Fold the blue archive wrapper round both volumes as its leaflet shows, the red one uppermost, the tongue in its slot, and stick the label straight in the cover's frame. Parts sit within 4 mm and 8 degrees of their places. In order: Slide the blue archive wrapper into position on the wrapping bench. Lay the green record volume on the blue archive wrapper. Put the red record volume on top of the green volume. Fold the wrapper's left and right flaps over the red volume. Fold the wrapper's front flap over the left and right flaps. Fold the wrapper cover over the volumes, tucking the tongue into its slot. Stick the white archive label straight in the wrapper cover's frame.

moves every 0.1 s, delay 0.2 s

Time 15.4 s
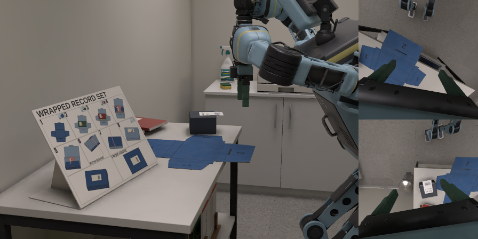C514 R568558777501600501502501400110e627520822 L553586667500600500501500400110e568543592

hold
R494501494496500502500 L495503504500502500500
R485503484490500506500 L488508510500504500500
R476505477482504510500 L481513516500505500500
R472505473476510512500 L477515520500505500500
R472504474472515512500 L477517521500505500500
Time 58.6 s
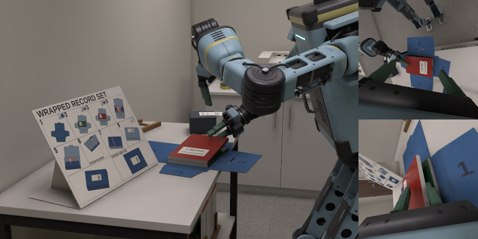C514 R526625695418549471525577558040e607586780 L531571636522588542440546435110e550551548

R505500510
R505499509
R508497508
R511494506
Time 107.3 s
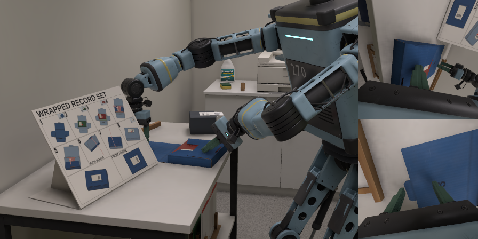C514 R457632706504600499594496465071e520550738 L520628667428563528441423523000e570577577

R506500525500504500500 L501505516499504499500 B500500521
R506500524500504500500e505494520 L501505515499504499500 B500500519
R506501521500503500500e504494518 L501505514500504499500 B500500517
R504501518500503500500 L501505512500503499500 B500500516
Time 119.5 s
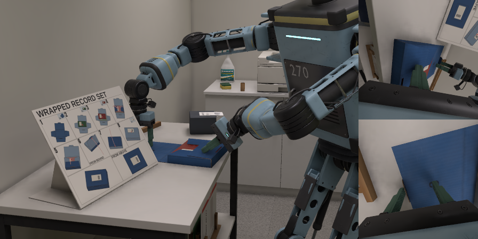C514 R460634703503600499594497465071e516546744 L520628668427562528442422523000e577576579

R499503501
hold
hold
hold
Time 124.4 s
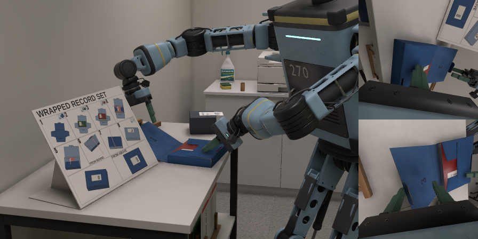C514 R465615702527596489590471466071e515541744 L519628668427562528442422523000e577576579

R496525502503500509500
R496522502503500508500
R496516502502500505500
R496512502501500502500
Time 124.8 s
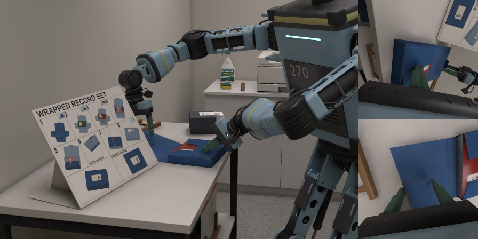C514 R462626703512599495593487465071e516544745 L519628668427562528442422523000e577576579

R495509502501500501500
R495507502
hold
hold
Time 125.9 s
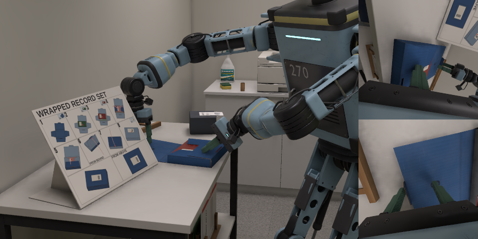C514 R460631704509600497593491465071e515546744 L519628668427562528442422523000e577576579

R501510500
R503506499500500499500
R503503499
R503499498499500499500
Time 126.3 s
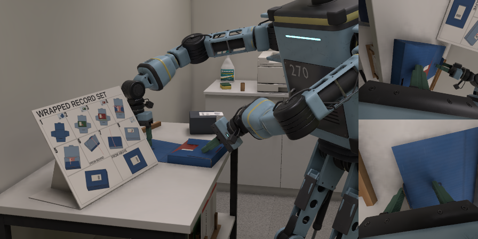C514 R461634704508600497593492465071e515547743 L519628668427562528442422523000e577576579

R502492499499500498500
R502485499499500497500
R504478498498500495500
R506473497497500493500
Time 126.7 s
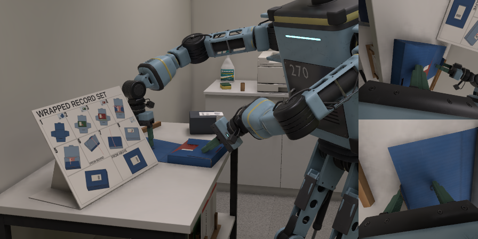C514 R462632704510599496593489465071e515545744 L519628668427562528442422523000e577576579

R509469496496500490500
R512467495495500488500
R516467493495500486500e499488500
R520468492494500485500
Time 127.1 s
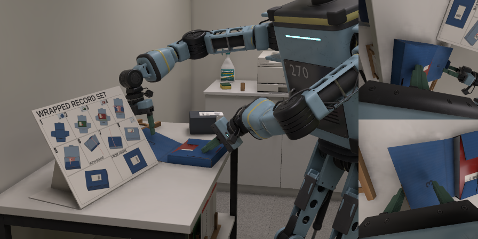C514 R465619702522597491591476465071e515541746 L519628668427562528442422523000e577576579

R524471490494500485500
R527475489494500485500
R530479488495500486500
R531483488496500488514
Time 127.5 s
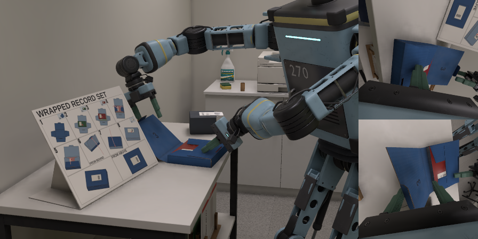C514 R475605699542589484584455468071e516538747 L519628668427562528442422523000e577577579

R533488487497500492500
R533493487498500496523
R529496488e507495513
R526499490e505495510
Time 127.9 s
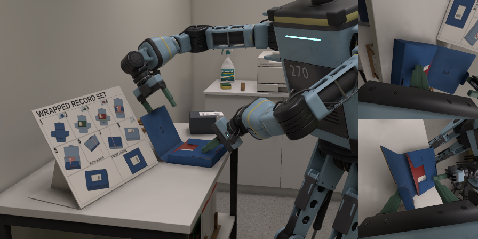C514 R489598693554582479576442471092e518537753 L519628668427562528442422523000e577577579

R530502488500500498500
R535506486499500497500
R535508486498500496500
R533513487498500495500
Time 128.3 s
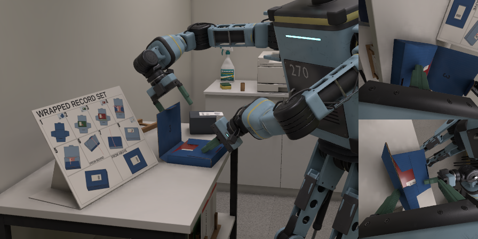C514 R503598688555581479575441471098e521537758 L519628668427562528442422523000e577577579

R528516489498500495500
R522518492498500496500
R514518495499500496500
R505517498499500497500
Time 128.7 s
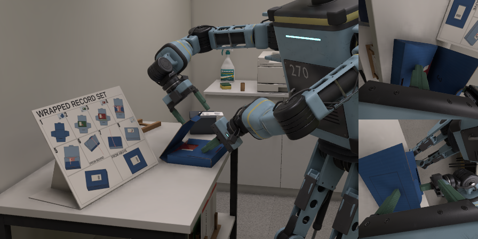C514 R517604683560576477571435473098e522540759 L519628668427562528442422523000e577577579

R492517503e497504494
R482517507500500501500
R485511506
R493506503
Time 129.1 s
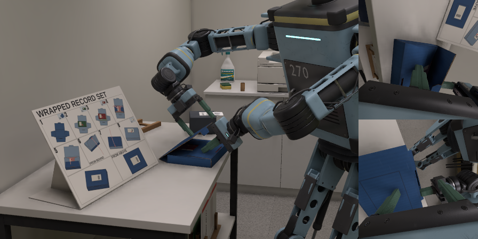C514 R517611683562574476570433474098e521543757 L519628668427562528442422523000e577576579

hold
hold
hold
hold
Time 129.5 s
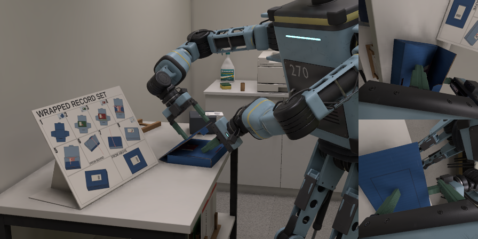C514 R514613684562575476570434474098e521543756 L519628668427562528442422523000e577577579

hold
R489507504502500505500
R478514508504500509500
R474515510503500507500
R474514510502500505500
R474517511502500504500
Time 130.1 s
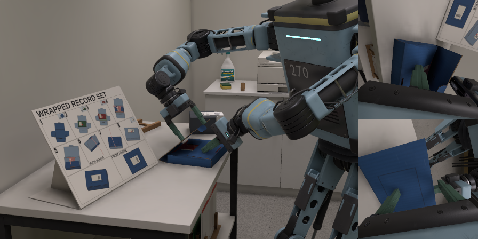C514 R508617686555581479576441472098e520544755 L519628668427562528442422523000e577577579

R473524512502501504500
R478528511503502505497
R487529509504502506508
R494529507504502506500
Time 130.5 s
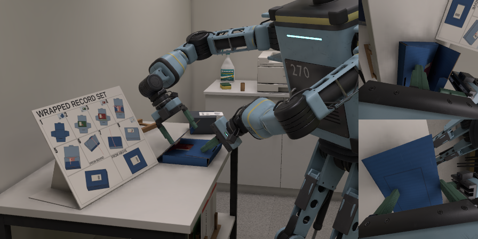C514 R500620688552583480578444473102e519545752 L519627668426561528443421522000e577576580

R500525504504502506500
R495503501500500499500 L496502501500500499500
R495502501
hold
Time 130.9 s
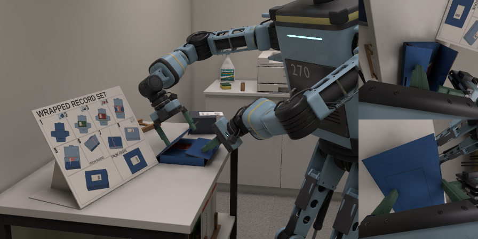C514 R500621688550585480580447472110e519546752 L519628668426561528443421522000e578577579

hold
hold
hold
hold
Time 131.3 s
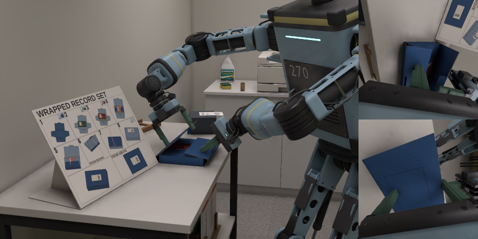C514 R499621688551584481579446472110e519546752 L518627668426561528443421522000e577577579

hold
R499504501500500499500
R501503501500497497500 L500504500
R503503501499493495500 L500505500
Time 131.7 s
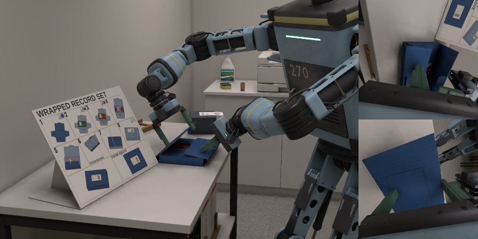C514 R499621688551584481579446472110e519546752 L518627668426561528443421522000e577577579

R504501500498494493500 L500506500
R506498498497497491500 L500507500
R508496496496499489500
R509495494496499488500 L499507500
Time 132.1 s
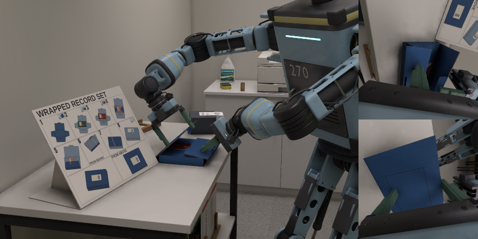C514 R499620688556581484578441477110e517547749 L518628668426561529443421522000e577577579

R506495495496499488500
R504497496496499489500
R501503497496499492500
R498508498497499495480
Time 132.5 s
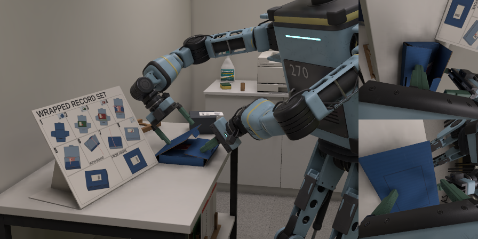C514 R500617688566572481569431479110e516549745 L518628668426561529443421522000e578577579

R496512499
R495515500498500498461
R497514499
R500511499499499499500
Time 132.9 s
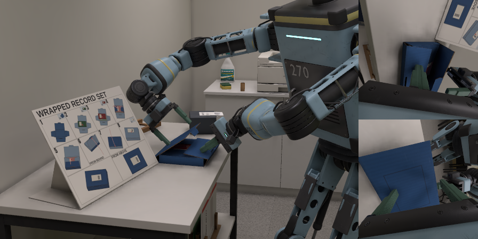C514 R497619688569570480567428480109e516551742 L518628668426561529443421522000e578577579

Re499500496 L500507500
R507503497499499498500
hold
hold
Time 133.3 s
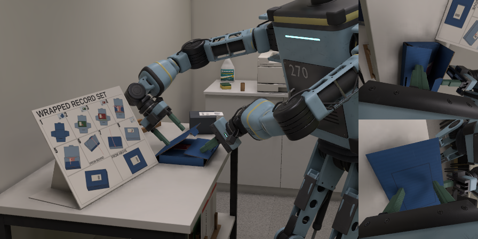C514 R495621689568571480568429480070e515551741 L518628668426561529443421522000e578577579

hold
hold
hold
R504505497500499503505
R503507498502499510500
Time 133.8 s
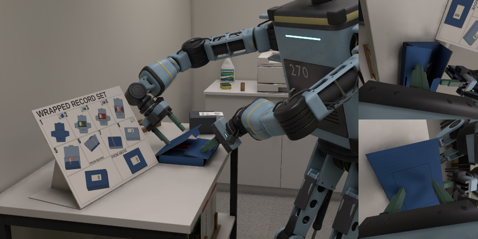C514 R495621689567571481568430480070e515550741 L518628668426561529443421522000e578577579

R502510498503500513500
R500510499503500511511
R496511501502499507500
R492511503502500504512
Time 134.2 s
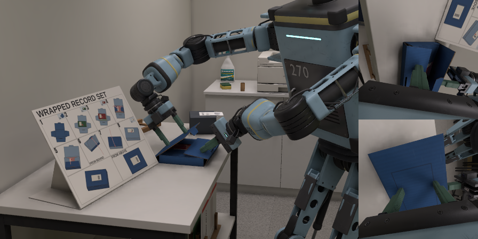C514 R496623688554583484580444477086e517547746 L518628668426561529444420522000e578577579

R489514504
R488514504501500503511
R488515505
R490514504502500504500
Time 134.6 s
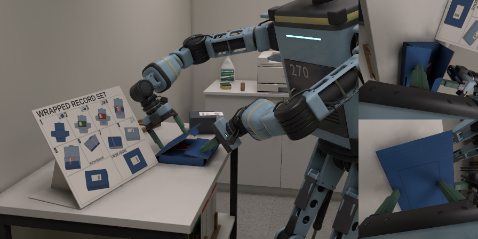C514 R492626689552584485581446477110e516548744 L518628668426561529444420522000e578577579

R497512503503500505500
R504511501503500507500
R509510499503500507500
R513510498503500506500
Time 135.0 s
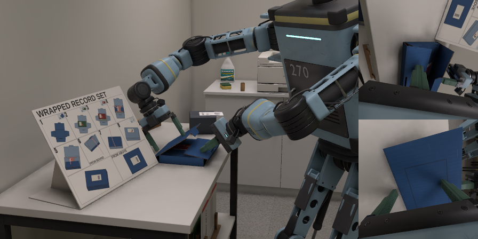C514 R490627690549586485583449477110e516548744 L518628668426561529443420522000e578577579

R513509498503500506500
R512507498503500505500
R512506498503499506500
R512504498502499507500
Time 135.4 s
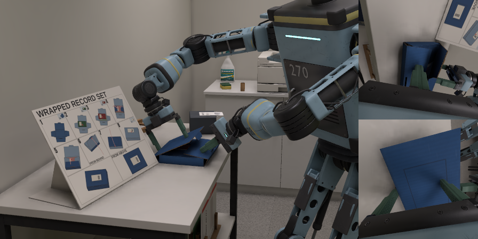C514 R493628689544589487585454475109e517547747 L518628668426561529443421522000e578577579

R511504498502499506500
R510504498502499505500e501493504
R508503498501500503500e500495502
hold
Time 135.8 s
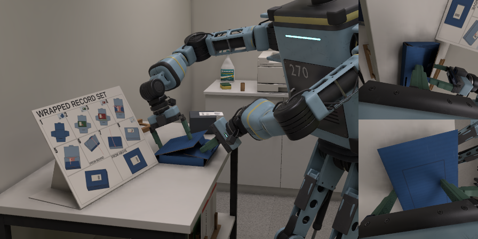C514 R496628688535593489589463475110e518545750 L518628668426561529443421522000e578577579

hold
hold
R503501499500500499500 L500503500499495497500
R503502499 L502498499498492495500
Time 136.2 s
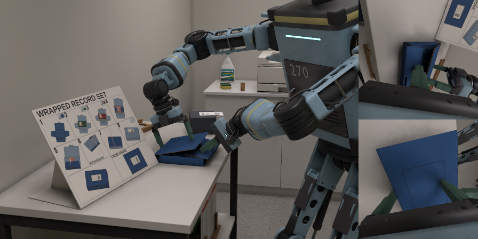C514 R496628688534594490590465474110e518544751 L518628668426561529443421522000e578577579

L506493498498494495500
L512490497499498496500
R503501500500499500500 L519490499499500495500
L524493502498500492500
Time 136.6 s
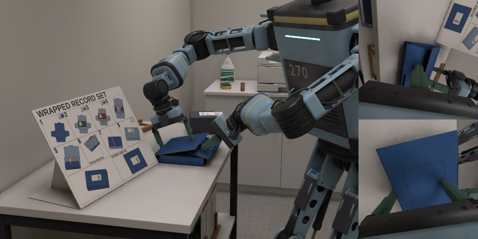C514 R496628688534593490590464474110e518544751 L521625667428566521437425519000e577576581

L526500505497500489500
R501501500 L527508507496500487500e496498510
L524516510496500486500
L519522511496499485500
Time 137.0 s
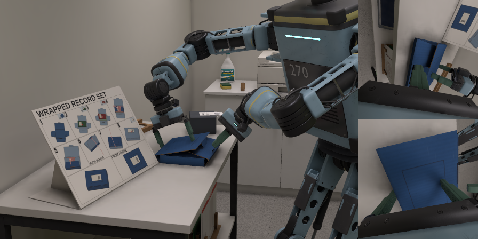C514 R497628688534594490590465475110e518544751 L532624669439577518426436522000e576575582

L511523510496499486500
L503521509496500489500
L494513506498500494500
L489504504
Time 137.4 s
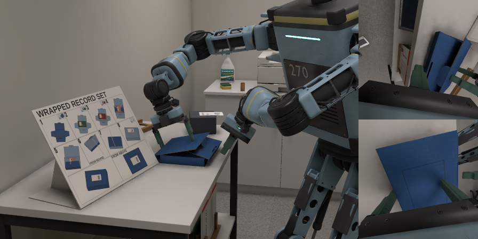C514 R497628688534593490590465475110e518544751 L537634673455588513415453525000e575577591

R502501500501500501500 L488499504
R503501499501500502500 L490496503
R503501499501500503500 L491496503
R503501499501500503500 L492497503
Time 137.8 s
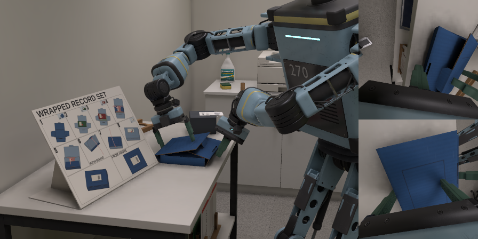C514 R498629688533594490590466475110e518544751 L532634675457589512414455525000e574576593

R504501499501500503500 L492498503
R504501499501500504500 L492498503
R504502499501500503500 L492499502
R504503499 L492499502
